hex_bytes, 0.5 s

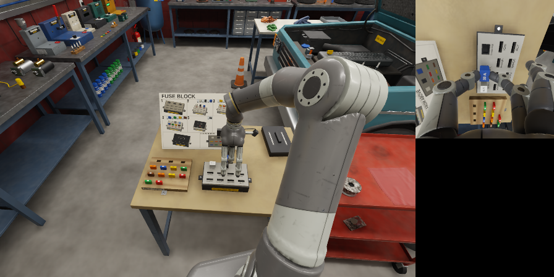R 102 668 573, -1 100 -5, -6 -5 -100, 15, tips 0 -21 175, 30 94 176, 0 18 177, -30 95 176. Camera 790, 0 70 72, 100 0 0

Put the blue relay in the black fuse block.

9FC8269107ED8167FDFED800800800800800800800800800800800800
